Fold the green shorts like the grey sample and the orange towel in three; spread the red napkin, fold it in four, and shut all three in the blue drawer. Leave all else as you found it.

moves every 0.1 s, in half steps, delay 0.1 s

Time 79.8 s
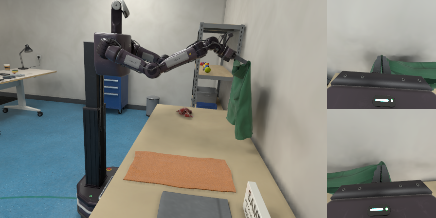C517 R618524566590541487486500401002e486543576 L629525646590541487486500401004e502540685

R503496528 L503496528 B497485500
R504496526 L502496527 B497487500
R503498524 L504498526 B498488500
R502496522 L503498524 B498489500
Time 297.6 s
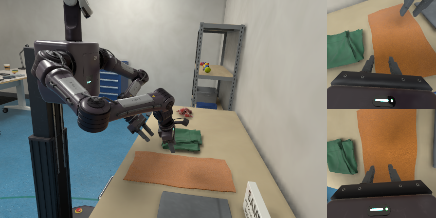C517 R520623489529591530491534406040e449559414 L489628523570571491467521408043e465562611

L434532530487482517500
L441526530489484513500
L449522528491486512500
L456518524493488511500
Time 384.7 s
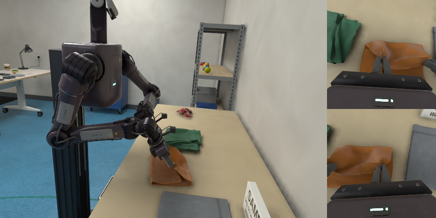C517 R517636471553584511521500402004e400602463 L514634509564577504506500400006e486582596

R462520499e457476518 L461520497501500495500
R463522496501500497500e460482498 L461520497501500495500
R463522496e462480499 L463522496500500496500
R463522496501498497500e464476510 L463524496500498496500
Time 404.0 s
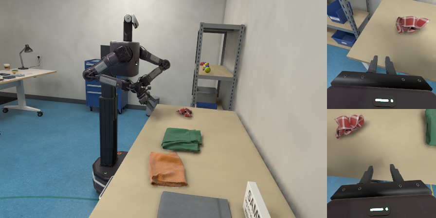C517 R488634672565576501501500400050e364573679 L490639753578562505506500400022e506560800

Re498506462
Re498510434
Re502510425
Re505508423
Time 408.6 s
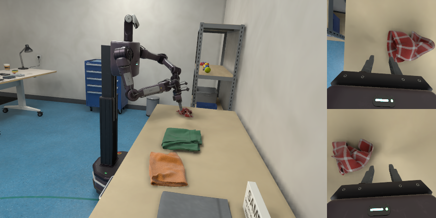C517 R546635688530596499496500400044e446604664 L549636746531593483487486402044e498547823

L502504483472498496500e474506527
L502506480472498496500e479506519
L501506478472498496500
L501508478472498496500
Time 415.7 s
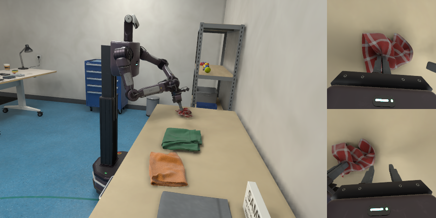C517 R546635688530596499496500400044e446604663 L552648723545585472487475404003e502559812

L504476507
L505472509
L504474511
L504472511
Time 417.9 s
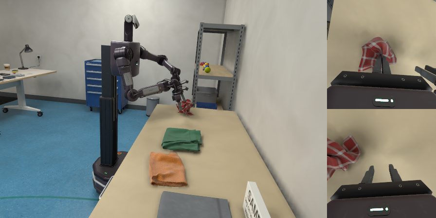C517 R544635688533594496500495400044e445604661 L557629732545585471486475404003e499550821

R474486492480480486500 L506480490
R477488493483482487500 L507480491502500499500
R479486496483480487500 L507480491502500499500
R480486498481480488500 L506482490
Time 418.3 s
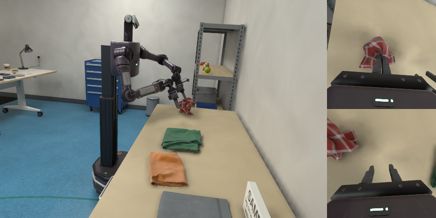C517 R539632686543589488514481403044e442603648 L559625731546584472486476404003e501549819

R480488498481480488500 L506482490501498497500
R480488498481480488500 L506482490
R481488499481482488500 L506482490501500497500
R482490501483480487500 L506482490
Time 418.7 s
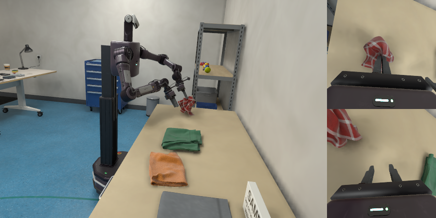C517 R535629686554583483526464410044e444596633 L561622729547584473486476404003e502548817

R484490500483480487500 L506482490
R485490502481480488500 L506482490502500499500e512486486
R486492504481480488500 L505482488501500497500e511488487
R484494505481480488500 L505482488501500497500
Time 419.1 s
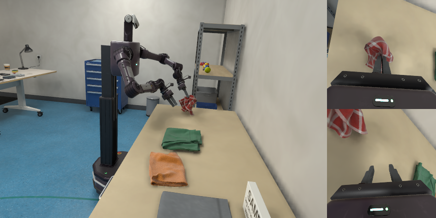C517 R532627686565574480534449421044e453584620 L563618726548583473486477404003e504546815

R485496506481480488500 L503482489
R485496506481480488500 L503482489501500497500
R484496509481480488500 L504482486
R486496508481480488500 L504482486502498496500
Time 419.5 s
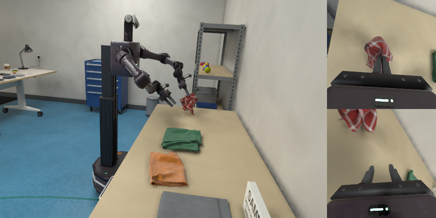C517 R530626686575564481539435435044e469566615 L564615723550583474486478404003e505545813

R486498508481480488500 L505482488
R488498507481482488500 L504482486503500498500
R489498509481482488500 L501482486503500498500
R490498511481482488500e541446555 L502482483501500497500
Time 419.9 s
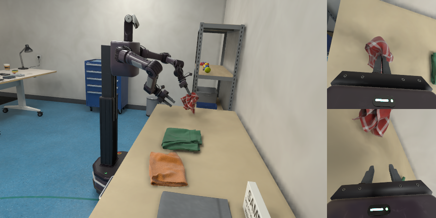C517 R528625688583553485541423451044e486547624 L565611720551582476486480403003e508544809

R490496511482482490500e527454538 L503484485501500497500
R490496511482482490500e517468529 L503484485502500496500
R491496512481482488500e516480535 L501482481
R492496514481482488500e514492540 L501482481502498496500
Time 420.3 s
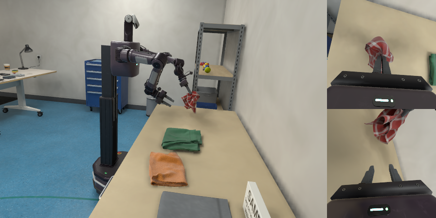C517 R526625691590543490539413469044e495536637 L566608717553582477485482403003e509543806

R494498517481482488500e515500542 L502482480
R496498516481482488500e510504541 L502484480502500499500
R497496518481482488500e509506539 L501482478502500499500
R495496519481480488500e509510539 L499484479502500496500
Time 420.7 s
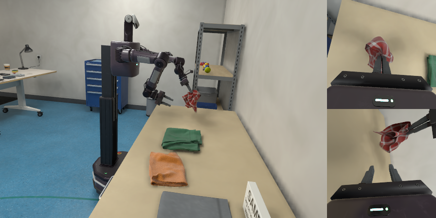C517 R526624695594533498533406487044e498535646 L567604712554581478486483402003e512541801

R495498519481480488500e505514536 L499486479502500496500
R498496513486488492500 L499488487
hold
L497498499
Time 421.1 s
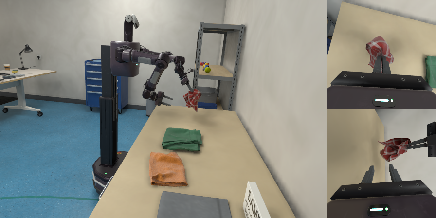C517 R525624698596527506527404502044e500537653 L567602709556580479486485402003e513540796

hold
hold
hold
hold
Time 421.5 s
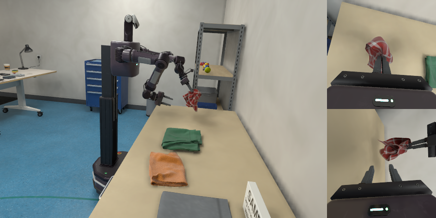C517 R525624698596527506527404502044e500537653 L567602709556580479486485402003e513540796

hold
hold
hold
hold
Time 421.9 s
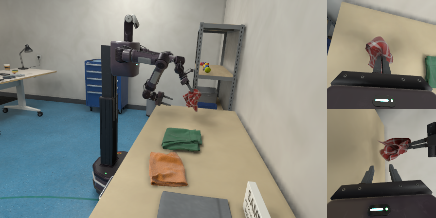C517 R525624698596527506527404502044e500537653 L567602709556580479486485402003e513540796

hold
R499498505513502499500 L497494499
R501496509524506497500 L498490497
R502496511528506497500e500502512 L497486495
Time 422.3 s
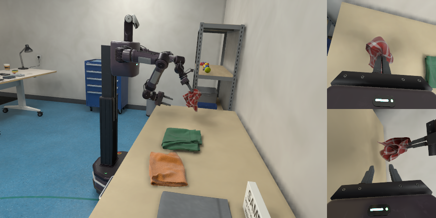C517 R526624699596526506527404495044e500537654 L567601708556580479486485402003e513540796

R502496511530506499500e501502509 L498486497
R502496511528506500500e500500507 L496488498
R501496509528506500500 L496488498
R501496509528506497500 L495488496
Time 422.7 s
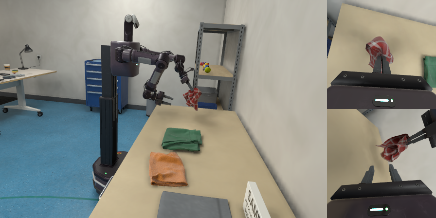C517 R527623701597524507525407472044e500538655 L567599708556580479486485402003e513539795

R503494510528506497500 L498488497
R503496510528506500500 L498488497
R503496510528506500500 L496488498
R502496508528506497500e499506505 L496488498
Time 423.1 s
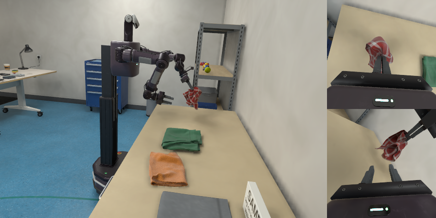C517 R528623703597521507522415452044e500537658 L567596707556580479486484402003e514538794

R502494508528506497500e500506504 L498488497
R502494508528506500500e503500505 L498488497
R505494509528506500500e500494507 L495488496
R503496510528508497500e503500512 L495488496
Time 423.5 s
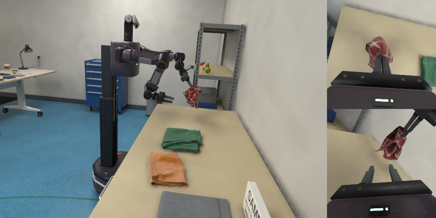C517 R529622705598519507519428433044e500538658 L567594706556580479486484402003e514537794

R505496509528506497500e499500510 L496488498
R505496509528506500500e501498506 L498486497
R505496509528506500500e501498506 L498486497
R506496506527506498500 L498488497
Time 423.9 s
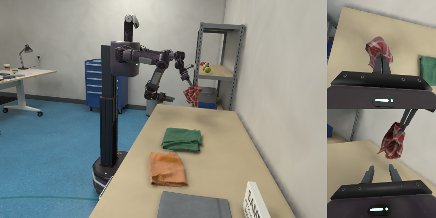C517 R530621707598517505514444418044e500539660 L567592706556580479485484402003e514536793

R508494505528506497500 L496488498
R509494507530506499500 L496488498
R510496508528506500500 L496488498
R510496508527506498500 L496488498
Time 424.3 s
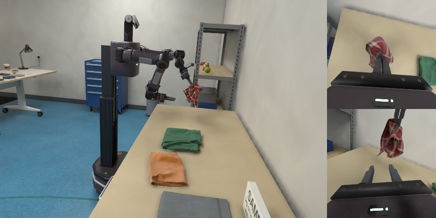C517 R533620708599515504509464407044e501538661 L567589705556580479486485402003e514535792

R509496507528506497500 L497488495
R510496506530506499500 L497488495
R510496506528506500500 L495488496
R510494506527506498500 L495488496
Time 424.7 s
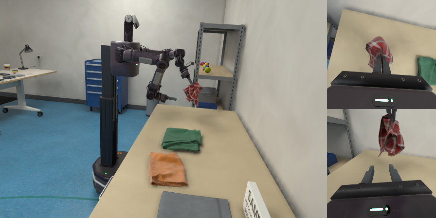C517 R535620710599513502504485401044e501538662 L567587704556580479486485402003e515534791

R510494506527506498500 L498488497
R506496503516504500500
L497496499
hold
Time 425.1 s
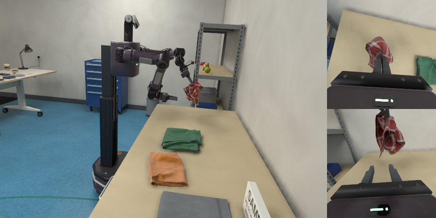C517 R538619711599512500500500400044e501538663 L567585704556580479486484402003e515533790

hold
hold
hold
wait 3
R516500500500502496500
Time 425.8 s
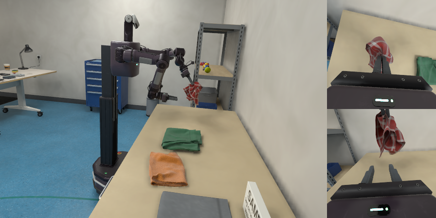C517 R537619711599512500500500400044e501538663 L567585704556580479486485402003e515533790

R536502502500504493500
R542502505499504491500
R542500505499504491500
R541500503499504491500
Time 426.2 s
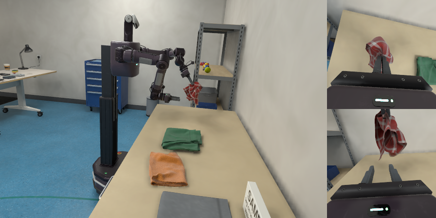C517 R544620712600507498498500400044e501540665 L567585704556580479486485402003e515533790

R539500503500504493500
R539502503500504493500
R539500503499504491500
R522500501
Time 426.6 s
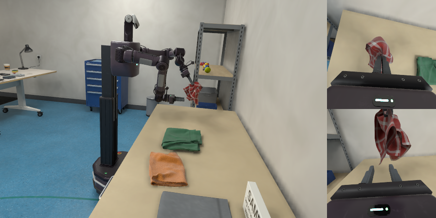C517 R554620712600501495495500400044e500543668 L567585704556580479486485402003e515533790

hold
R497498499
hold
hold
hold
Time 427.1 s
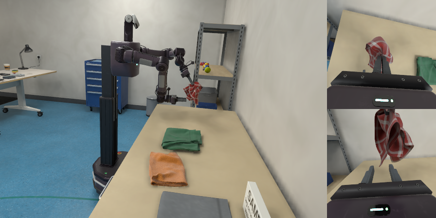C517 R557620713600499494494500400044e500544669 L567585704556580479486484402003e515533790

hold
hold
R497498499502500499500
hold
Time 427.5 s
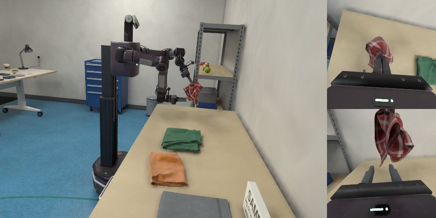C517 R557620713600499494494500400044e500544669 L567585704556580479486484402003e515533790

R502498499
R515498498
R528498497
R535500496
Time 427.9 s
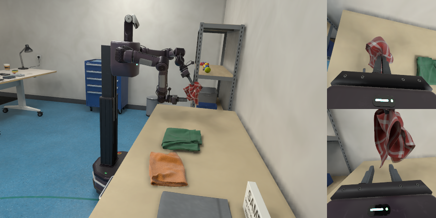C517 R560620713600499494494500400044e500544669 L567585704556580479486485402003e515533790

R536498495
R537498497e498502517
R533496497e498502524
R516498500501502502500e498504517
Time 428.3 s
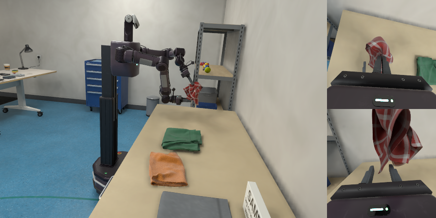C517 R568620712600498494494500400044e500544671 L567585704556580479486485402003e515533790

Re499504505
R497498499
hold
hold
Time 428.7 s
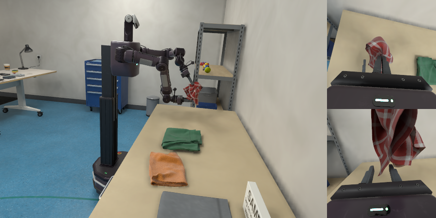C517 R570620712600499493493501400044e500544673 L567585704556580479486484402003e515533790

hold
R497498499500500500486
hold
hold
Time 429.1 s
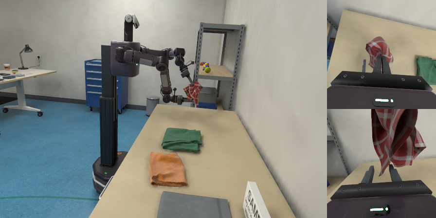C517 R570620712600499493493501400044e500544673 L567585704556580479486484402003e515533790

hold
hold
hold
R497498499500500500485
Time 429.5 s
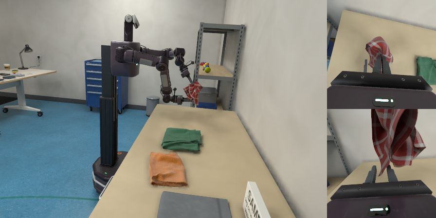C517 R570620712600499493493501400030e500544673 L567585704556580479486484402003e515533790

hold
hold
R497498499499500498493
R497498499499500498493
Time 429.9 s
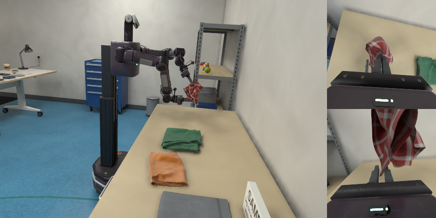C517 R570620712600499493493500400008e500544673 L567585704556580479486484402003e515533790

R497498499500500500495
hold
hold
hold
hold
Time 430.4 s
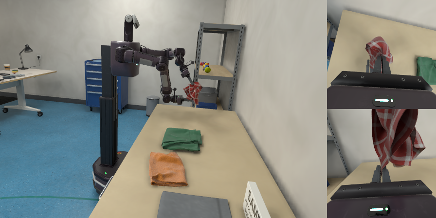C517 R570620712600499493493500400003e500544673 L567585704556580479486484402003e515533790

hold
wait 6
L498500513500500500509
L502500527
L503500533e494496529
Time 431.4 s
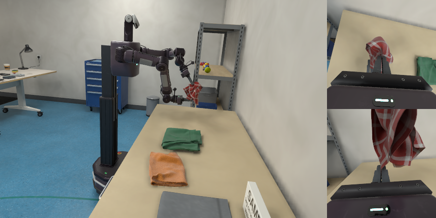C517 R570620712600499493493500400002e500544673 L567585705556580479486485402003e514533792

L503500533
L501498530502500499509
L501500530
L501500530
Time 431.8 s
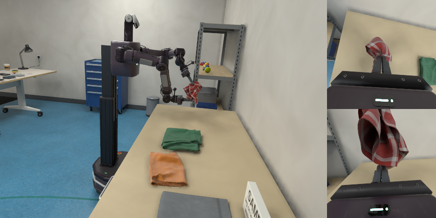C517 R570620712600499493493500400002e500544673 L568586712556580479485485402004e513532798

L502500531
L501500530
L501500530
L502500531
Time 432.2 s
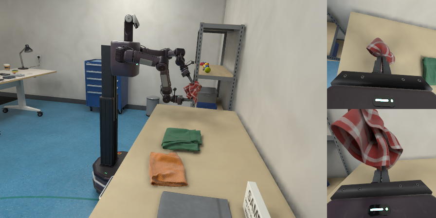C517 R570620712600499493493500400002e500544673 L569586719556580479485485402004e511533804

L501500530
L501500530500498500500
L501500530
L501500530
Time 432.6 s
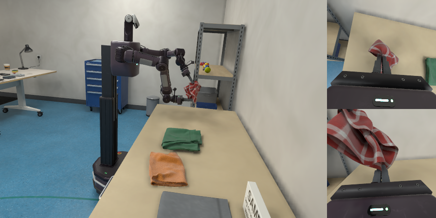C517 R570620712600499493493500400002e500544673 L570586726556580480486485402004e508534810

L501500530
L501498530
L501498530
L500500528
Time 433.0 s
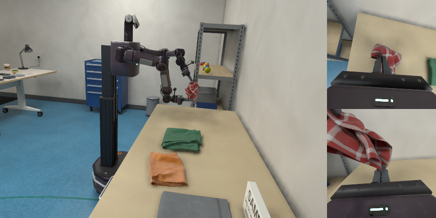C517 R570620712600499493493500400002e500544673 L571587733556580480486485402004e505535816

L499500531e486498524
R498500497 L499498531e486496524
L499498531e485498518
L499500531
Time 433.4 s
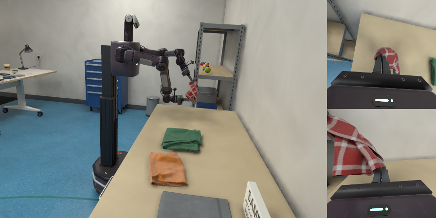C517 R570620712600499493493500400002e500544673 L571587740556580480486485402003e501535822

L499500531
L498500529
L499500526
L498498517
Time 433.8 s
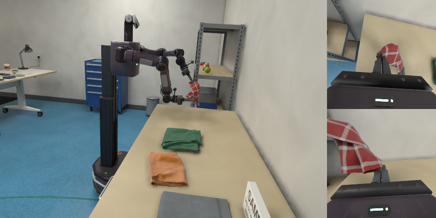C517 R570620712600499493493500400002e500544673 L572588747556580480486485402003e498535826

hold
hold
hold
hold
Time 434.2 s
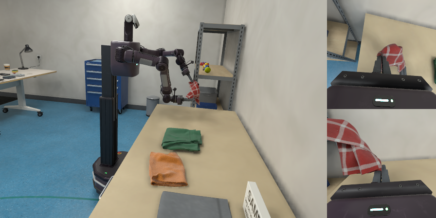C517 R570620712600499494494500400002e500544673 L572588750556581479486485402003e496535828

L498496501
hold
hold
hold
